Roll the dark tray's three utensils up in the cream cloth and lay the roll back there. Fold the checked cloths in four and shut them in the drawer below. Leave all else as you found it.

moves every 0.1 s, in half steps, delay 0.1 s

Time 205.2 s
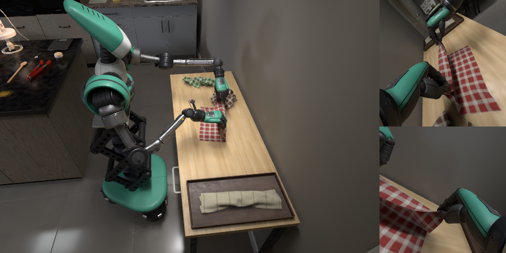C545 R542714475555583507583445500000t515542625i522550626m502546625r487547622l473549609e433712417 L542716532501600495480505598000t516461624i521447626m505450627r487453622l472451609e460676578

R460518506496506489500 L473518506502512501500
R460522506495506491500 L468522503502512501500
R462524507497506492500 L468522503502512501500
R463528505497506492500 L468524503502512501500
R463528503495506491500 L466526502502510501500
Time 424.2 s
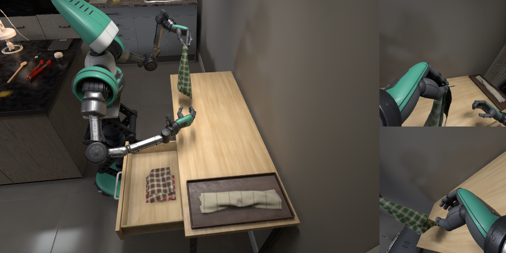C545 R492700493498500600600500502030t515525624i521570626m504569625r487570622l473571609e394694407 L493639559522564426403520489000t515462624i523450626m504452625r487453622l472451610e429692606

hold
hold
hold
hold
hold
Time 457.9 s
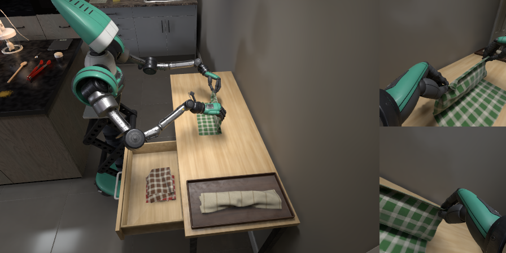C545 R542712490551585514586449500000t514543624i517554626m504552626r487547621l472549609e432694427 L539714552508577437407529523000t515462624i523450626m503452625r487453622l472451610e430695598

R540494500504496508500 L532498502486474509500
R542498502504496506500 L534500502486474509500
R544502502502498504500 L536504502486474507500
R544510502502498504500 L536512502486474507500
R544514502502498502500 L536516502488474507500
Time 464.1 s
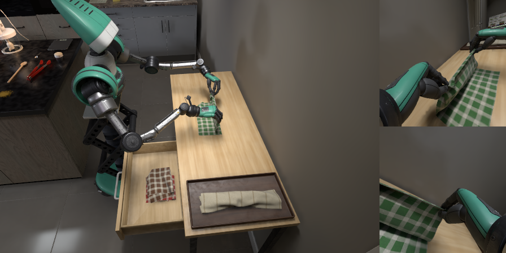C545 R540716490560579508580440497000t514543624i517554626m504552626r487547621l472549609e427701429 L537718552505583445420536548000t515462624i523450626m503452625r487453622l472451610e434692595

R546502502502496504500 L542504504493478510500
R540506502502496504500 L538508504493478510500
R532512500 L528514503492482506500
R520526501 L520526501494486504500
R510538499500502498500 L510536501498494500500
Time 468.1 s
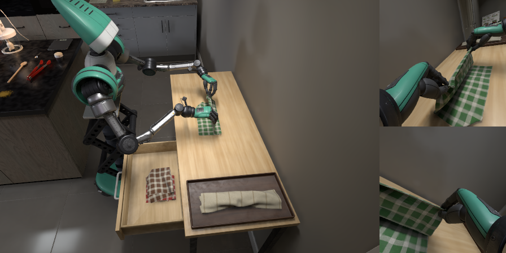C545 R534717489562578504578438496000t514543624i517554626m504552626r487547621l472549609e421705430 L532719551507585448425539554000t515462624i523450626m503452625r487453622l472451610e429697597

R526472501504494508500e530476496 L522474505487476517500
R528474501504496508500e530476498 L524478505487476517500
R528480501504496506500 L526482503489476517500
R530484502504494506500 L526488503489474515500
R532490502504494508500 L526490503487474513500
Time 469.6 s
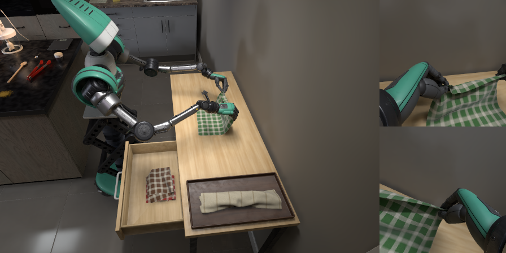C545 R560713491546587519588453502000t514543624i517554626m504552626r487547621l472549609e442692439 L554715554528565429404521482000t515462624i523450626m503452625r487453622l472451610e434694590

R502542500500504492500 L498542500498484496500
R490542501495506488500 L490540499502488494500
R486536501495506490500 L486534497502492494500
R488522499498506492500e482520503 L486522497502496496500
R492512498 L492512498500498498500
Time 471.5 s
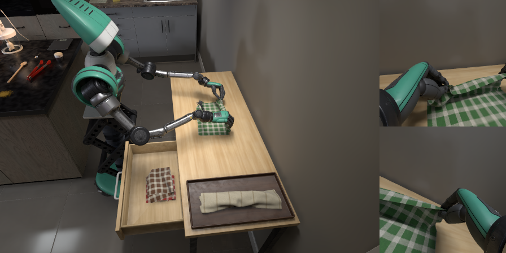C545 R555727491557581513582442498000t514543624i517554626m504552626r487547621l472549609e434703442 L550729553532568434406530485000t515462624i523450626m503452625r487453622l472451610e428700591

R474518499495504490500 L482510497516524495500
R474514499498504492500 L480510497516524495500
R472514501498504494500 L480510497516524493500
R472512499496504494500 L480510499516524491500
R472512499496504494500 L480508499513522489500
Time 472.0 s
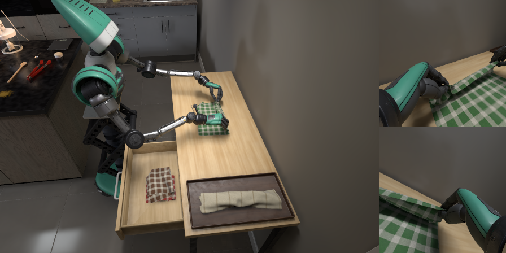C545 R549731491563577508577437497000t514543624i517554626m504552626r487547621l472549609e426710443 L545732552522576439407535510000t515462624i523450626m503452625r487453622l472451610e429699593

R474512497496504494500 L478508497513522489500
R472512499496504494500 L478508497513524489500
R472510499496504496500 L478508497514524491500
R472508499498504496500 L478506499514522491500
R474508497498504494500e476510495 L476506497513522489500
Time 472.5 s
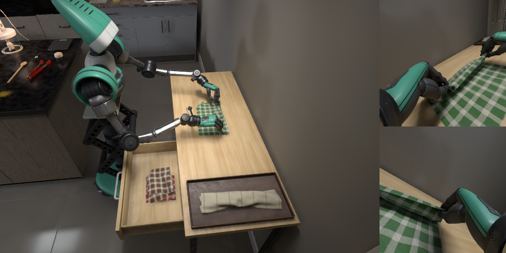C545 R542734490567574503574433497000t514543624i517554626m504552626r487547621l472549609e419714444 L539735552517582445414540533000t515462624i523450626m503452625r487453622l472451610e428699594

R472510497e476508495 L476506497511524487500
R472508497498502496500e476508495 L478508497509524488500
R474506497498502498500 L478506497509524488500
R474508499498504498500 L478506497509524490500
R474508499498504498500 L478506499511524487500
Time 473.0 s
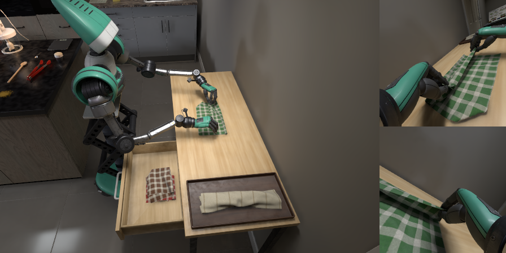C545 R535736489569572500572431497000t514543624i517554626m504552626r487547621l472549609e412716443 L533737551515586451428544554000t515462624i523450626m503452625r487453622l472451610e428700595

R472508499 L478506499509524488500
R472506497498502498500 L476506497509524488500
R474506497498502496500 L476504497507524488500
R474506499498502498500 L476506497507524486500
R474506499 L478506499505524486500
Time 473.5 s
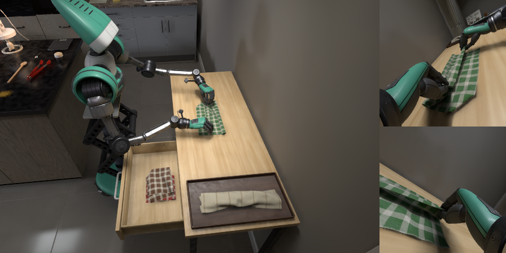C545 R528738488571570498570429496000t514543624i517554626m504552626r487547621l472549609e406718443 L527738550515588455446546571000t515462624i523450626m503452625r487453622l472451610e427700596

R474504499498502500500 L478504497505524486500
R476506497 L478504497505522486500
R480502499 L482504497505518488500
R486502501500502500500 L488502499504514492500
L494500498
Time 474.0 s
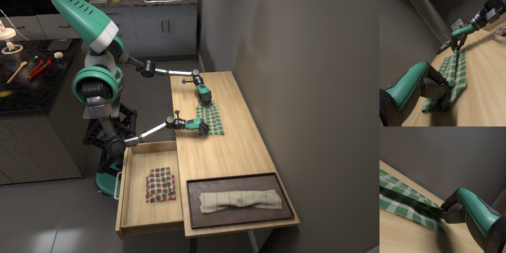C545 R522739488571570496570429496000t514543624i517554626m504552626r487547621l472549609e401719441 L522740550517588456466547582000t515462624i523450626m503452625r487453622l472451610e427700596

hold
R500500498
hold
hold
R496500500 L496498500
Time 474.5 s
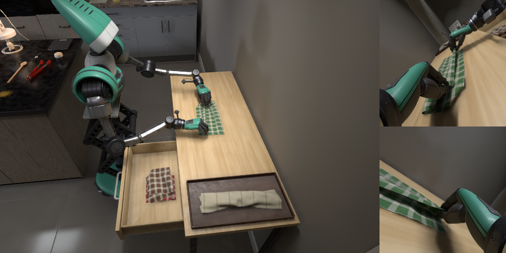C545 R521739488571570496570429495000t514543624i517554626m504552626r487547621l472549609e400719442 L522740550517588456468547583000t515462624i523450626m503452625r487453622l472451610e427700596

R492500500 L492498500502502502500
R488500499 L486500501504504502500
R486500497 L482500501506504502500
R484500497 L480500501506504502500
R484500499 L480500501506504504500
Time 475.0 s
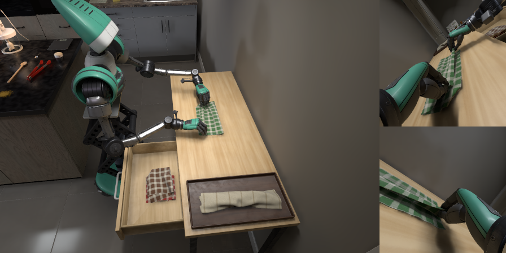C545 R519740488571570496570429495000t514543624i517554626m504552626r487547621l472549609e398719441 L519740550515590459470544585000t515462624i523450626m503452625r487453622l472451610e425701598

R488500499 L486498499504504502500
R492498500 L490500501504504502500
Re502496492
R498500500
R500500498498500502500 L500498500
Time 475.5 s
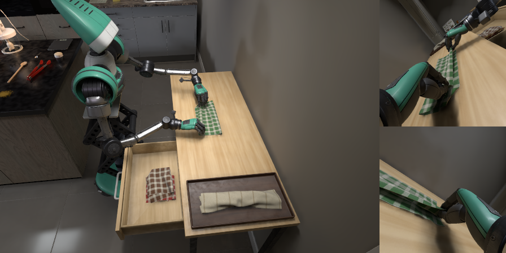C545 R517739488571570496570429495000t514543624i517554626m504552626r487547621l472549609e396719440 L516740550512591461471541587000t515462624i523450626m503452625r487453622l472451610e424702599

hold
R500498500500500500500
hold
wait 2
Lt502482493i497509496m501502498r500495500l499496500
Lt501498498i499494500m501491500r500491500l499489500
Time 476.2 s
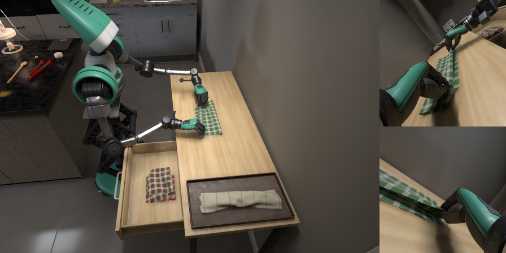C545 R517740488570571495571429496000t514543624i517554626m504552626r487547621l472549609e397719439 L516740550512591461471541587000t515462624i523450626m503452625r487453622l472451610e424702599

Lt501509500i499487501m501487500r499484500l499481501
Lt501512501i499485501m501488500r500488500l500488500
Lt500513501i499487499m500488500r501492500l501493499
Lt500506501i500495499m500494501r501495500l502497499
Lt500501500
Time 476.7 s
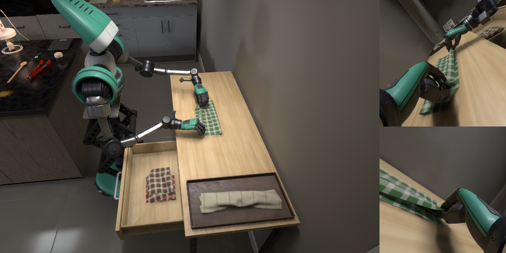C545 R517740487570571495571429496000t514543624i517554626m504552626r487547621l472549609e397719439 L516740550512591461471540587022t515472624i521434626m504436625r487437622l472435609e424701599

Lt500499500i500501500r500497500
Ll500499500
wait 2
L498500506502500500500
L499500514506500502500
L497500522512502503500
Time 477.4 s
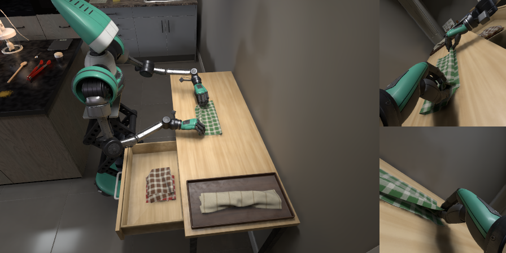C545 R517740487570571495571429496000t514543624i517554626m504552626r487547621l472549609e397719439 L516740551512592462471540587022t515472624i521434625m504434626r488434622l473432609e424701599

L497498526514502503500
L498498530514502503500
L498498532512500503500
L498498532508498504500
L500498532506498502500
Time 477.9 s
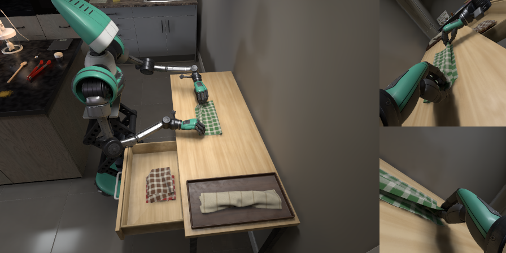C545 R517740487570571495571429496000t514543624i517554626m504552626r487547621l472549609e397719439 L515740558509596473471529591022t515472624i521434625m504434626r488434622l473432609e425699603

L500498532504498502500
L500496530504496502500
L497496528
L497496528502496500500
L495492526502496500500
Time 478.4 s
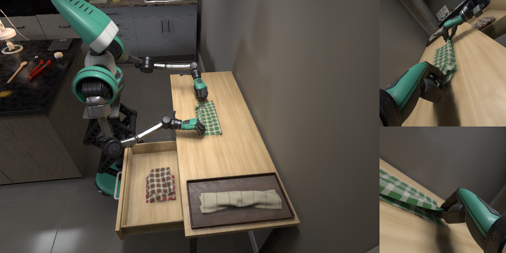C545 R517740487570571495571429496000t514543624i517554626m504552626r487547621l472549609e397719439 L514739566508597476468525591022t515472624i521434625m504434626r488434622l473432609e423698607

L495486524502496500500e489496525
L493480524500496500500
L493478522500494502500
L493474520500494502500
L493472518500496500500
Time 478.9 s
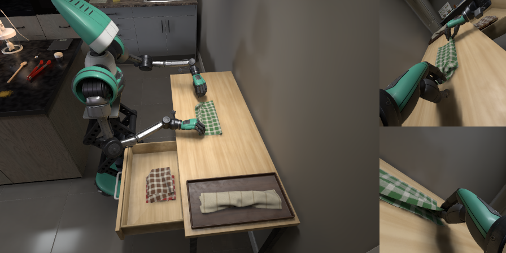C545 R517740488570571495571429496000t514543624i517554626m504552626r487547621l472549609e397719439 L513735572509597477464524590022t515472624i521434625m504434626r488434622l473432609e421698612

L493474514500496500500
R500500500 L495480510
hold
hold
hold
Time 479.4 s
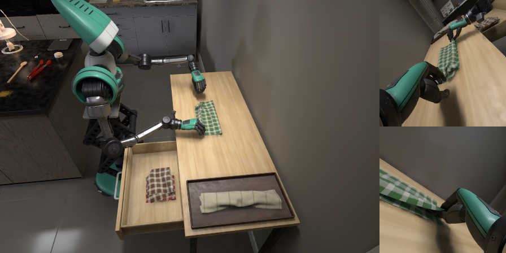C545 R517740488570571495571429496000t514543624i517554626m504552626r487547621l472549609e397719439 L512730575509597478462524589022t515472624i521434625m504434626r488434622l473432609e419697615

Rm500492496
Rt503517492i503488495m500497497r500504501l499504501
Rt502500498i503500499m500505499r500513501l499512501
Rt501488500i502508499m500511500r499516500l500516501
Rt500485500i502510499m500512500r500512500l501514500
Rt500485501i502510499r500508499l501506499
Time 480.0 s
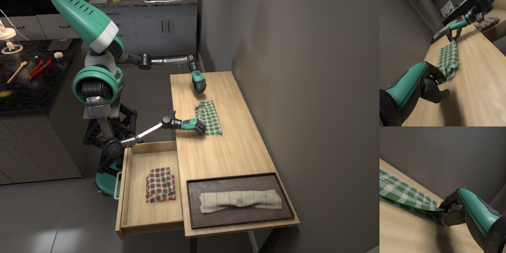C545 R517740488570571495571429496005t515538623i520558625m504559625r487560622l471562610e397719439 L512730575509597478462524589022t515472624i521434625m504434626r488434622l473432609e419697615

Rt500494501i501505500m500503500l501503499
Ri500501500
hold
Rt500501500
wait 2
R494498492
R485498485500498502500
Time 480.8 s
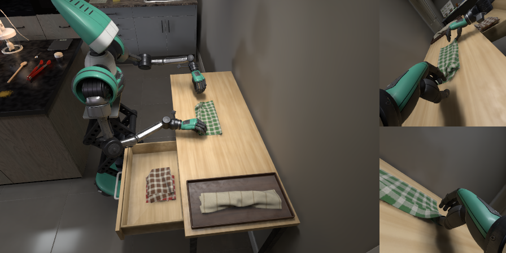C545 R517740488570571495571429496021t515529624i521565625m504564625r487565621l473567609e397719439 L512730575509597478462524589022t515472624i521434625m504434626r488434622l473432609e419697615

R479496479500496504500
R475494477500494504500
R477492475500492506500
R479488475501490510500
R483478477501488514500
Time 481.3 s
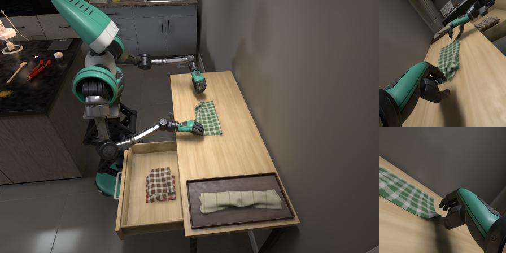C545 R512739482568573498573432499021t515529624i521565625m504564625r487565621l473567609e393716432 L512730575509597478462524589022t515472624i521434625m504434626r488434622l473432609e419697615

R485470479499486516500
R489472485499486514500
R494478492501490510500
R498488496500494506500
R500494500500498502500
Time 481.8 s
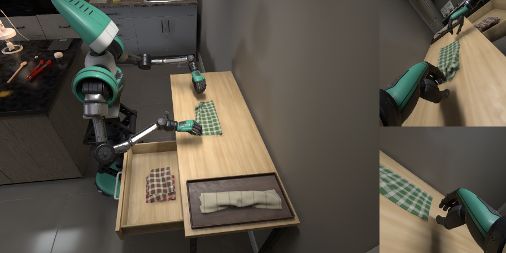C545 R508733478560580504580440507020t515529624i521565625m504564625r487565621l473567609e395706418 L512730575509597478462524589022t515472624i521434625m504434626r488434622l473432609e419697615

hold
R500500500
Rt500497500i500503500m500503500r500503500l500504500
R500494502498494504500t500491500i500508500m500509500r500509500l500509500
R502486508496486508500t500486500i500514500m500514500r500514500l500514500
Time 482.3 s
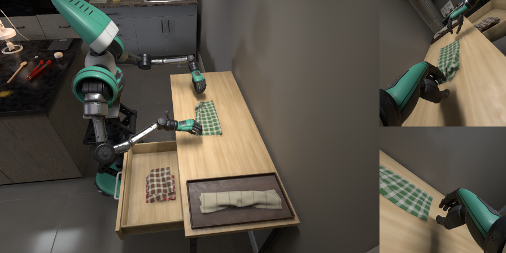C545 R508732478559581505580441508021t515529624i521565625m504565625r487566621l473567609e396705417 L512730575509597478462524589022t515472624i521434625m504434626r488434622l473432609e419697615

R507476512495476512500t500486500i500514500m500515500r500514500l500514500
R509474516495470516500t500490500
R509472520493468518500
R509474522493468518500m500501500
R511476521493468518500
